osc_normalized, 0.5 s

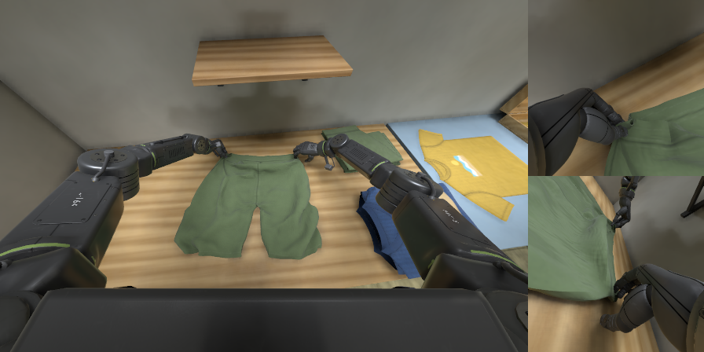R 654 -171 23, 27 12 -96, 34 92 21, 36, tips 13 15 105, 18 64 105, 3 64 105, -11 64 102, -23 66 92. L 675 181 24, -3 -38 -93, -100 -4 5, 0, tips 15 -32 105, 18 -42 106, 3 -39 104, -10 -38 102, -23 -40 91. Base. Head 0 55. Camera 127 0 642, 57 0 -82, 0 -100 0

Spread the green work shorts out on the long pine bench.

[0.061, -0.003, 0.161, 0.015, 0.031, -0.064, 0.09, 0.000, 0.000, 0.000, 0.000, 0.000, 0.000, 0.000, 0.000, 0.000, 0.000, 0.000, 0.000, 0.000, 0.000, 0.000, 0.000, 0.000, 0.000, 0.000, 0.000, 0.000, 1.00, 0.000, 0.000, 0.000, 0.000, 0.000, 0.000, 0.000, 0.000, 0.000, 0.000, 0.000, 0.000, 0.000, 0.000, 0.000, 0.000, 0.000, 0.000, 0.000, 0.000]
